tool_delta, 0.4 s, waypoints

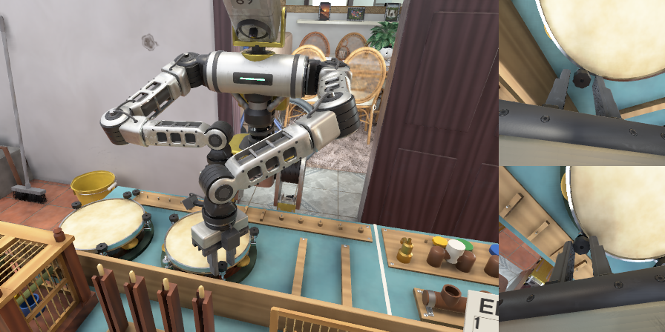R -74 516 717, 0 100 0, -63 0 -77, 22. L -57 519 493, 0 100 0, 76 0 65, 33. Base. Camera 1398, 0 48 88, 100 0 0

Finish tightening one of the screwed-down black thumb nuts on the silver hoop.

R500500501500500610478 L500500500500500502467 B500500500
